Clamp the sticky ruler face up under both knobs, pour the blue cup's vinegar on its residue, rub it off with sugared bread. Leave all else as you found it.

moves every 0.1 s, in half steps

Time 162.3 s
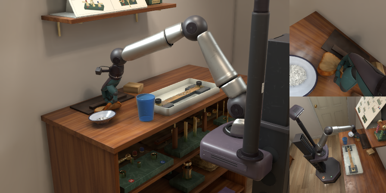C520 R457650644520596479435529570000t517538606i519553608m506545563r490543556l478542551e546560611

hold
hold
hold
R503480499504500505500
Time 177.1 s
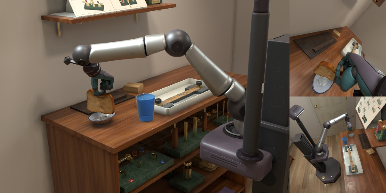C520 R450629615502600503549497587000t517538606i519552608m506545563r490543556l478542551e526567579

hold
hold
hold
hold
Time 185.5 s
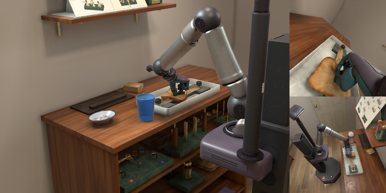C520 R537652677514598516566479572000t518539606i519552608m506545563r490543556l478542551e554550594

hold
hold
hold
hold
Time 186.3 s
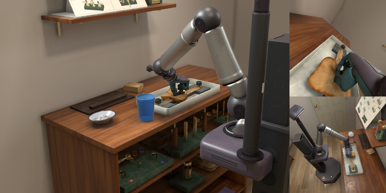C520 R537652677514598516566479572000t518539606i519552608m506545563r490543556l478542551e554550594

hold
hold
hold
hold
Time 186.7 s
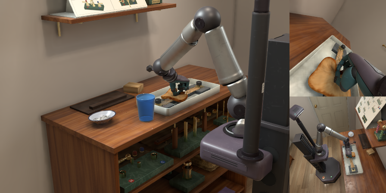C520 R537652677514598516566479572000t518539606i519552608m506545563r490543556l478542551e554550594

hold
hold
hold
R519500519
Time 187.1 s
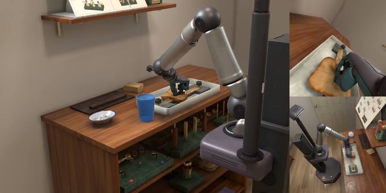C520 R537652677514598516566479572000t518539606i519552608m506545563r490543556l478542551e554550594

R538500539
R560500562
R570500574
R574500578
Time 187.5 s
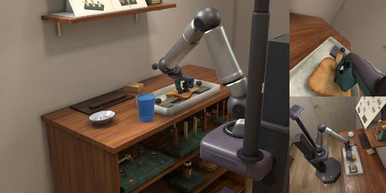C520 R545652686514598515566479572000t518539606i519552608m506545563r490543556l478542551e555550597

R571500574
R562500563e509508534
R543500546
R507500513
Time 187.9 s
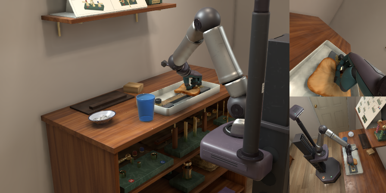C520 R556652698514598515566479572000t518539606i519552608m506545563r490543556l478542551e556551603

R470500479
R442500448
R429500430
R427500420
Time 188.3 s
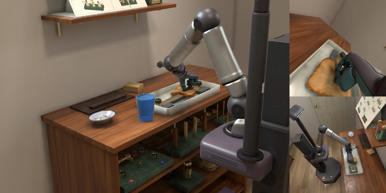C520 R548652692514598515566479572000t517539606i519552608m506545563r490543556l478542551e555551600

R432500423
R445500434
R462500452
R500500482
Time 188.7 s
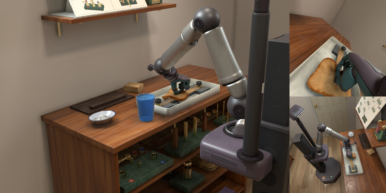C520 R538652680514598516566479572000t517539606i519552608m506545563r490543556l478542551e554550595

R541500513
R569500544
R579500565
R576500575
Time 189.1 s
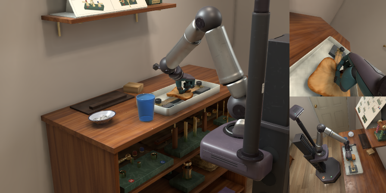C520 R546652685514598515566479572000t518539606i519552608m506545563r490543556l478542551e556550597

R570500576
R561500564
R543500548
R503500515
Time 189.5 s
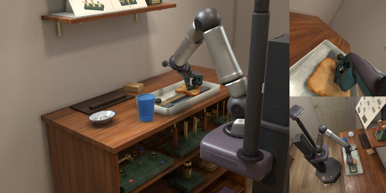C520 R557652697514598515566479572000t518539606i519552608m506545563r490543556l478542551e556551602

R462500486e494502499
R433500455
R427500434
R426500422
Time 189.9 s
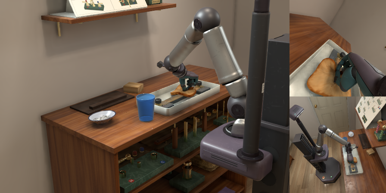C520 R548652692514598515566479572000t517539606i519552608m506545563r490543556l478542551e555551600

R431500422
R443502433
R462502452
R500500484
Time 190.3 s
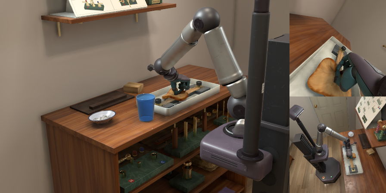C520 R538652680514598516566479572000t517539606i519552608m506545563r490543556l478542551e554550595

R537500515
R566500547
R577500568
R577500577
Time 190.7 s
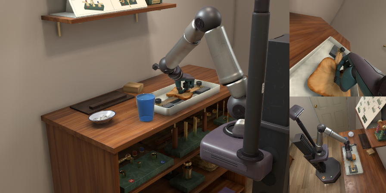C520 R546652686514598515566479572000t518539606i519552608m506545563r490543556l478542551e556550597

R571500574
R560500562
R547496548
R528480529
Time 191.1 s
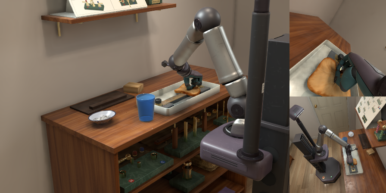C520 R557652697514598515566479572000t518539606i519552608m506545563r490543556l478542551e556551603

R513458514
R504428502
R501404498
R501392498
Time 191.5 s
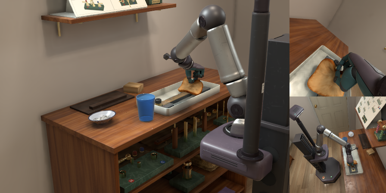C520 R558644699514598515566479572000t518539606i519552608m506545563r490543556l478542551e561548599

R501392498
R501406498
R501426498
R503456499
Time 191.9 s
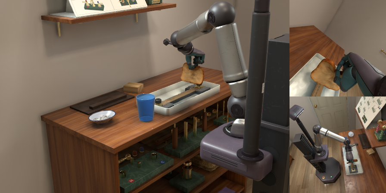C520 R558624699514598516566479572000t518539606i519552608m506545563r490543556l478542551e568545594

hold
hold
hold
hold
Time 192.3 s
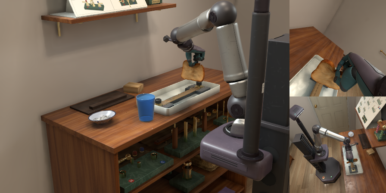C520 R558622699514598515566479572000t518539606i519552608m506545563r490543556l478542551e569545593

hold
R501500498
hold
hold
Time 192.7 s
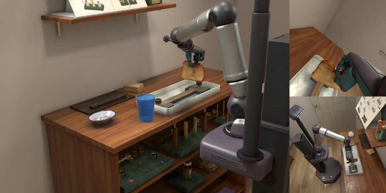C520 R558622699514598515566479572000t518539606i519552608m506545563r490543556l478542551e569545594

hold
hold
hold
hold
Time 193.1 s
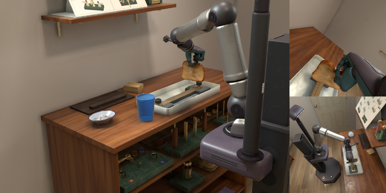C520 R558622699514598515566479572000t518539606i519552608m506545563r490543556l478542551e569545594

hold
hold
hold
hold
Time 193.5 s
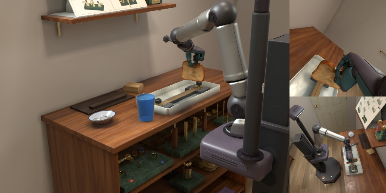C520 R558622699514598515566479572000t518539606i519552608m506545563r490543556l478542551e569545594

hold
hold
hold
hold
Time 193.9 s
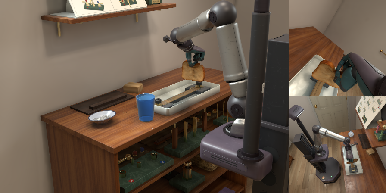C520 R558622699514598515566479572000t518539606i519552608m506545563r490543556l478542551e569545594

hold
hold
hold
hold
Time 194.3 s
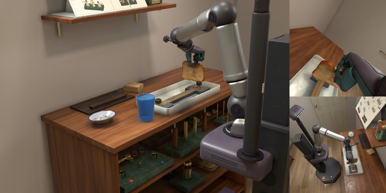C520 R558622699514598515566479572000t518539606i519552608m506545563r490543556l478542551e569545594

hold
hold
hold
hold
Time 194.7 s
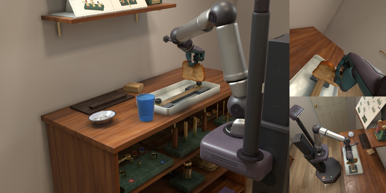C520 R558622699514598515566479572000t518539606i519552608m506545563r490543556l478542551e569545594

hold
hold
hold
hold
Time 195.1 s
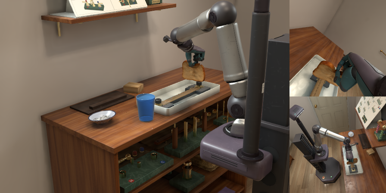C520 R558622699514598515566479572000t518539606i519552608m506545563r490543556l478542551e569545594

hold
hold
hold
hold
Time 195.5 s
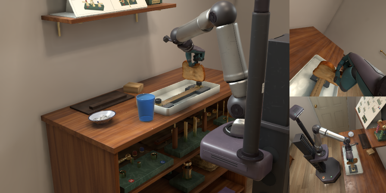C520 R558622699514598515566479572000t518539606i519552608m506545563r490543556l478542551e569545594

hold
hold
hold
hold
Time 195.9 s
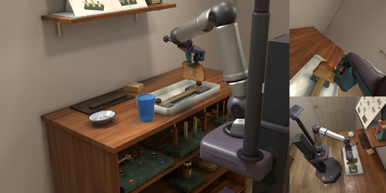C520 R558622699514598515566479572000t518539606i519552608m506545563r490543556l478542551e569545594

hold
hold
hold
hold
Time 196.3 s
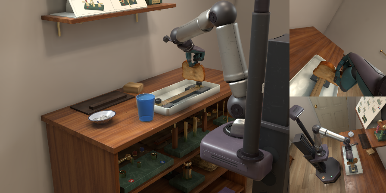C520 R558622699514598515566479572000t518539606i519552608m506545563r490543556l478542551e569545594

hold
hold
hold
hold
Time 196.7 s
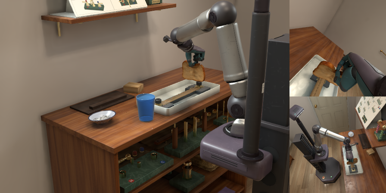C520 R558622699514598515566479572000t518539606i519552608m506545563r490543556l478542551e569545594

hold
hold
hold
hold
